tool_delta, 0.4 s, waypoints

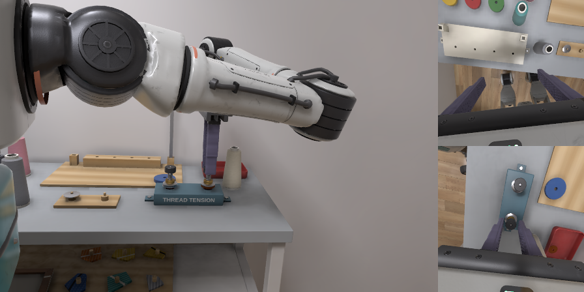R -9 231 730, 0 100 0, -18 0 98, 35. L -520 109 557, 0 100 0, 93 0 38, 128. Base. Camera 316, 2 24 97, 100 -6 0

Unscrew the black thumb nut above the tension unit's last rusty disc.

R500500500500500581478 L500500500 B500500500
